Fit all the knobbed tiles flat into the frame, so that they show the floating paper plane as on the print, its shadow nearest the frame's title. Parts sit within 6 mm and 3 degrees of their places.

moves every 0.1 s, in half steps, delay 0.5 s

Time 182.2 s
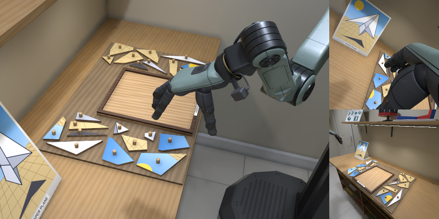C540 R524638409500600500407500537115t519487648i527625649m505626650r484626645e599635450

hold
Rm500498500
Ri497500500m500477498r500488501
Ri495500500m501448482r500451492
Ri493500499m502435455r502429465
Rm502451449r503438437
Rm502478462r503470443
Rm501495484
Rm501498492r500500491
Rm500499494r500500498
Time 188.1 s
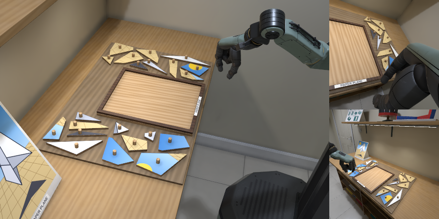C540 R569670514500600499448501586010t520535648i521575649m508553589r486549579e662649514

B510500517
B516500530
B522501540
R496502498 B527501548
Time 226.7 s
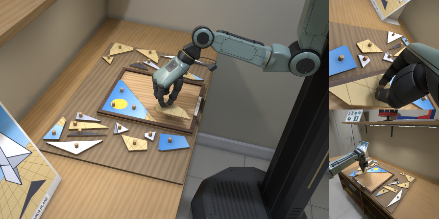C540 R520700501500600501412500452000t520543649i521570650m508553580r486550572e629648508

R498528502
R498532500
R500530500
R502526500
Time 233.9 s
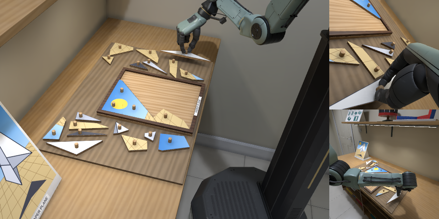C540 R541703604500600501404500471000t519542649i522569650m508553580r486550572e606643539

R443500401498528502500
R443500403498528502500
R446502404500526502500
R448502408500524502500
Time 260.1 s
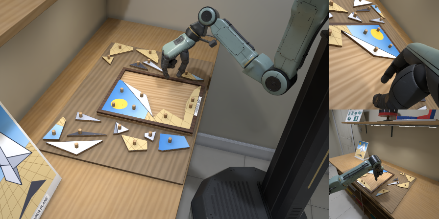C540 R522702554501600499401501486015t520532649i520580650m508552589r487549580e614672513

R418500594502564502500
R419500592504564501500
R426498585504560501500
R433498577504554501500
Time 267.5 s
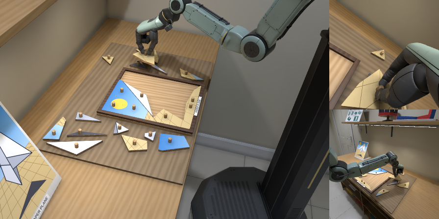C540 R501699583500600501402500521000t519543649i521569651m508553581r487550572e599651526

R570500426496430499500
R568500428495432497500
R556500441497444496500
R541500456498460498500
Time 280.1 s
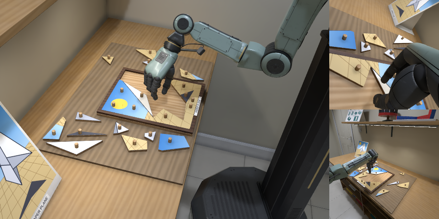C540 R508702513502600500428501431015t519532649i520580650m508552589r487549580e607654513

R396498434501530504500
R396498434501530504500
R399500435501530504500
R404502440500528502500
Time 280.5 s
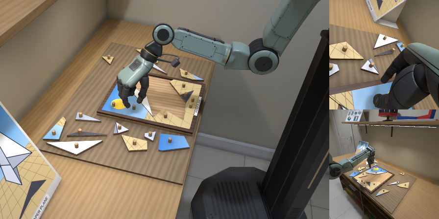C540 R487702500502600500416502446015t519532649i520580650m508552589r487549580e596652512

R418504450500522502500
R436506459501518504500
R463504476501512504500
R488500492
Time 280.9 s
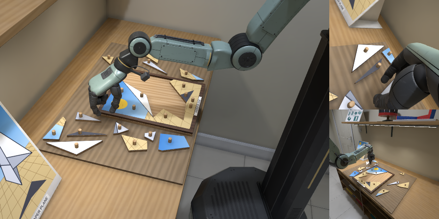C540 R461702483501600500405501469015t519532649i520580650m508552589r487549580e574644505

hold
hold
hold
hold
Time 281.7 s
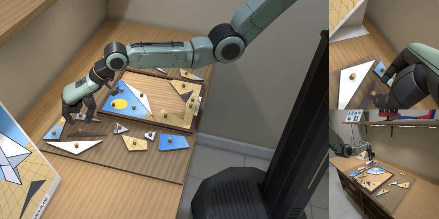C540 R447702474500600500402500483015t519532649i520580650m508552589r487549580e560635499

hold
R498524500t500503500i500497500
R496548503t500505500i500495500
R498548502
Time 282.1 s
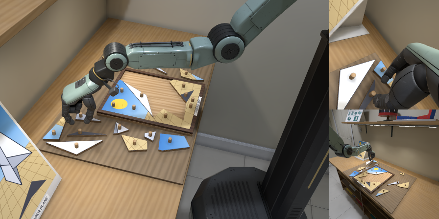C540 R447703474500600501402500483015t519532649i520580650m508552589r487549580e560635499

R498534500t500504500i501495500
R502520500t500504500i501495500
R502508500t500504500i501495500
Rt500504500i500495500
Rt500504500i500495500
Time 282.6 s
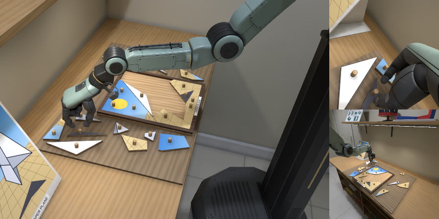C540 R446709475500600501402500482010t519536649i521577650m508552589r487549580e558633499

Rt500504500i500495500
Rt500503499i500497499
Rt501505498i501495498m500500497r500500497
Rm500500496r500500496
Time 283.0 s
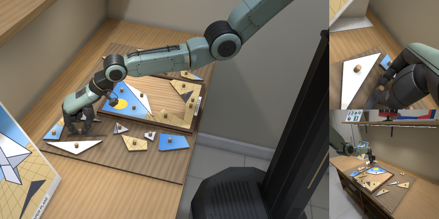C540 R446713475500600501402500482003t520540649i522571650m508552589r487549580e557633498

Rt500507498i501493498
Rm500500496r500500497
Rm500500496r500500497
hold
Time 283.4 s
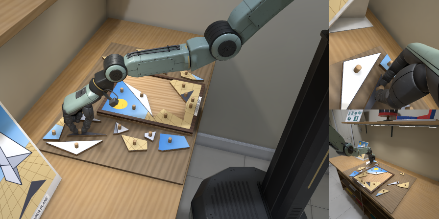C540 R446713475500600500402500482000t519541649i521569651m508552589r487549580e557633498

Rt501507499m500500497r500501497
R500498500
hold
hold
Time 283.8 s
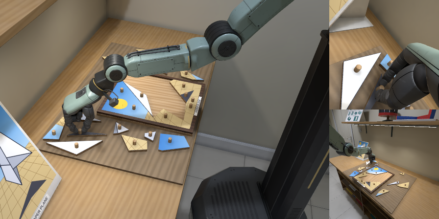C540 R446713475500600501402500483000t519542649i522569650m508552585r487549575e557633498

hold
R500478500
R504458501
R518450509498508500500
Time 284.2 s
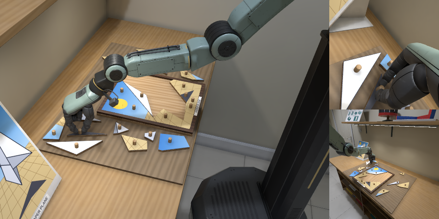C540 R446713475500600501402500483000t519542649i522569650m508552581r487550572e557633498

R536452520500520500500
R556464530500530500500
R570478536500536498500
R579488542500542498500
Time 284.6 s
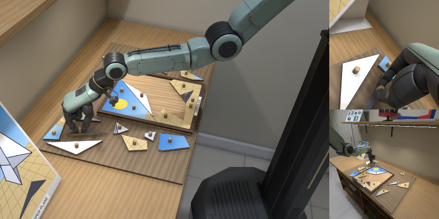C540 R447708475500600501402500483000t519542649i521569650m508552581r487550572e559634499

R588494549502548498500
R599502551502552498500
R602502554502554498500
R602502554502554498500
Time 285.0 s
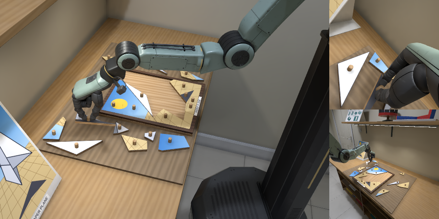C540 R456701480499600500400499500000t519542649i521569650m508552581r487550572e569641500

R602502554502554498500
R602502554502552498500
R602502554502554498500
R602502554502554498500
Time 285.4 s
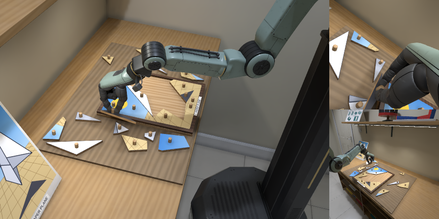C540 R479699492499600499409500541000t519542649i521569650m508552581r487550572e592651503

R600502555502554498500
R600504557502554498500
R602504556502554498500
R595502550502550498500
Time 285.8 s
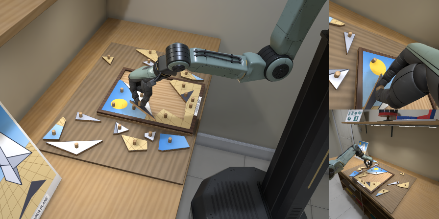C540 R502699504499600499433500574000t519542649i521569650m508552581r487550572e608654506

R577500541502540498500
R552502529501528496500
R525502514501514496500
R505502503
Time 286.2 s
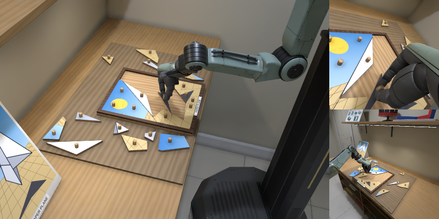C540 R524700516498600499468500595000t519542649i521569650m508552581r487550572e622655509

hold
hold
R500512500500502500500
R500526500
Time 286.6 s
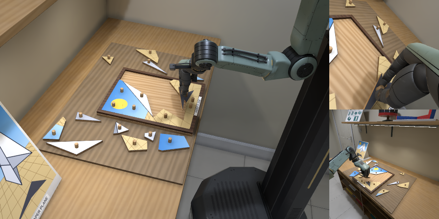C540 R536699522499600500489500599000t519542649i521569650m508552581r487550572e627654511

R500532500
R500534500
R500530500
R502524500
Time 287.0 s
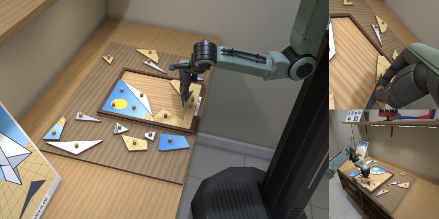C540 R536701522500600500490500600000t519542649i521569650m508552581r487550572e627655511

R506516501
R508506501
R508502499
R506502499
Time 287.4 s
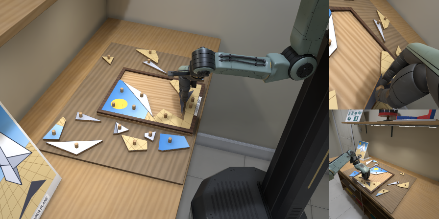C540 R536708522500600500490500600000t519542649i521569650m508552581r487550572e627654511

R504502499
R502504500
hold
hold
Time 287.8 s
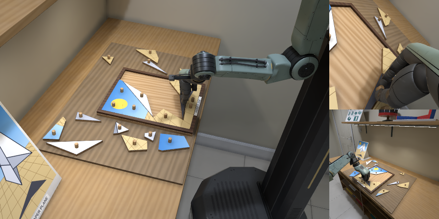C540 R538710522500600500490500600000t519542649i521569650m508552581r487550572e629654511

R500502500t501505499i501495499
R500500500t500502500i500498500
Rt500499500i500501500
hold
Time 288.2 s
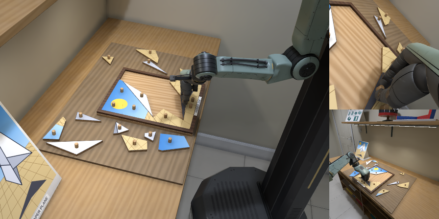C540 R538710522500600500490500600000t520542649i522569651m508552581r487550572e629654511

Rt500499500
Rt500499500i500501500
Rt500497500i499503500
R500498500t500493499i499508499m500500503r500499502
R500482500t500491499i498512499r500499505
R499466504500502500500t500494499i499509499r500499506
R493464520t500497500i499504500m500500503r500500505
R483470542500504500500i500499500r500500503
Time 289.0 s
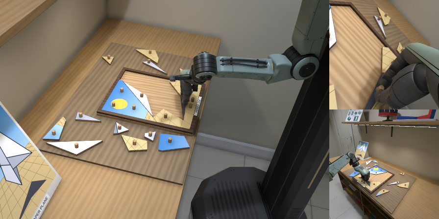C540 R538710522500600500490500600003t519540649i521571651m508552581r487550572e629654511

R471480573500508500500m500500503r500500502
R461488597500510500500t500501500m500500503
R457494610500512500500r500500501
R454498614502512500500m500500503
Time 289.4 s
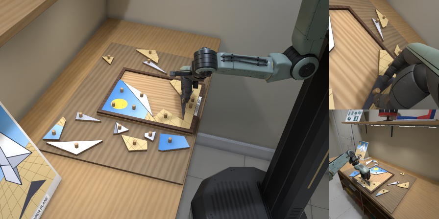C540 R537705524500600500491500600015t519532648i520581650m508552584r487549577e629654511

R452500617504512501500
R453500619504514501500
R453500619502514502500
R452498617502512502500
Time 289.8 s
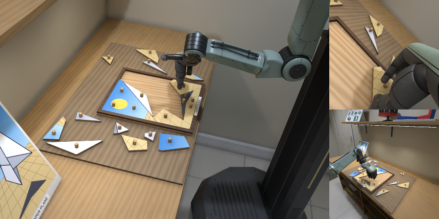C540 R530701544500600499498501600014t519532649i520580650m508552588r487549579e620655509

R452498617502512500500
R454500616502512500500
R454500616502512502500
R456502612504512501500
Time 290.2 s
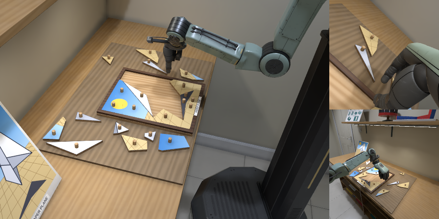C540 R519702570500600499508501600014t519533649i520580650m508552590r487549580e603653514

R461504597504510501500
R469504575502508502500
R482502546502506502500
R493500516
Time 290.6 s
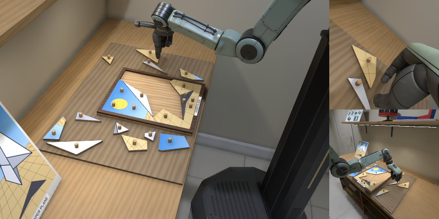C540 R509702596500600499517501598014t519533649i520580650m508552590r487549580e585647527

hold
hold
R500502498500500500500
R498502500
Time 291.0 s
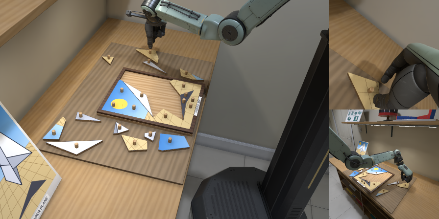C540 R503702613500600499524501597014t519533649i520580650m508552590r487549580e573639538

R498508500t500502500
R500528500t500505500i500497500
R502546500
R502546500t500504500i500497500
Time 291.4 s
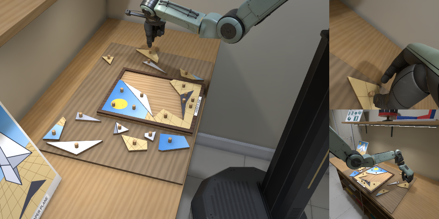C540 R503703613500600500524500597014t519533649i520580650m508552590r487549580e573639538

R500534500t500504500i500496500
R498518500t500504500
Rt500504500i500496500
R500500498t500504500i500496500
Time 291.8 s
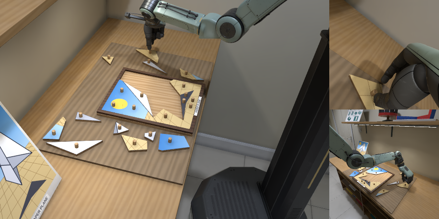C540 R503709613500600500524500597009t519536649i520578650m508552590r487549580e572638538

Rt500504500i500496500
Rt500504500i501496500
Rt500501500i500499500
Rt501504498i501496498m500500498r500500498
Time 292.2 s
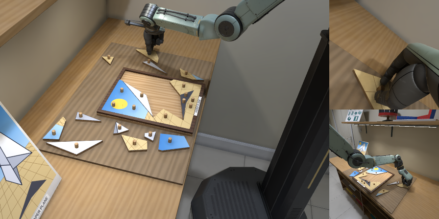C540 R503713613500600500524500597003t519541649i521574650m508552590r487549580e571638539

Rm500499496r500500496
Rt501506498i501494498
Rt500506499i500495499m500500496r500500496
R500492500m500500496r500500497
R500474500r500500497
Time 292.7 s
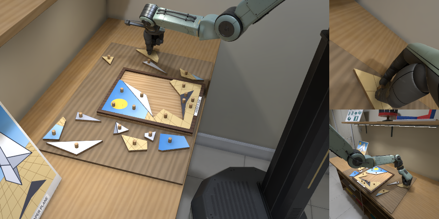C540 R503713613500600500524500597000t519543649i521572650m508552590r487549580e571638538

R503458495500496500500m500500497r500501497
R507450480500486500500
R509454462500474500500m500501498
R512468445500460500500
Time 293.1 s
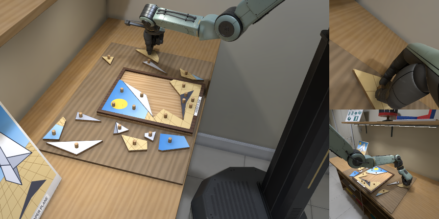C540 R503713613500600500524500597000t520544648i521571650m508552585r487549575e572638538

R516480432500452500500
R520486421500446500500
R522494411500438500500
R523500404500432500500
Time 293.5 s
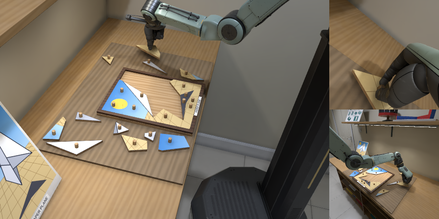C540 R503704610500600500517500599000t519544649i521571650m508552582r487550571e578643534

R523502402498430500500
R523502402498430500500
R523502402498430500500
R523502404498430500500
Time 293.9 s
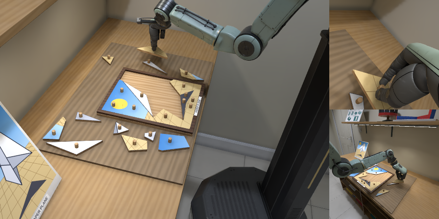C540 R507699594500600501478499598000t519544649i521571650m508553581r487550571e596651522

R523502404498430500500
R523502402498432500500
R523502402498432500500
R523502402498430498500
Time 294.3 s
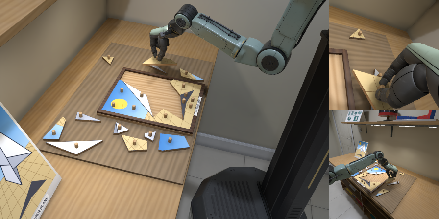C540 R512699573500600501431499573000t519544649i521571650m508553581r487550571e613655512

R523502402496430499500
R523502402496430499500
R523502402498430498500
R519502413498438500500
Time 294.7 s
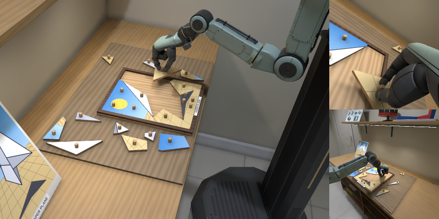C540 R517699551500600501404499528000t519544649i521571650m508553581r487550571e624655507

R516502430496450501500
R510502455496468499500
R505502481498486498500
hold
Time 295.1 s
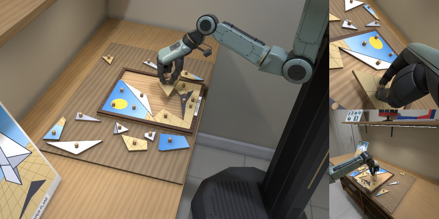C540 R522699530500600501403500475000t519544649i521571650m508553581r487550571e628654505

R500500500498500498500
Rt502505499
hold
R499508504500502500500
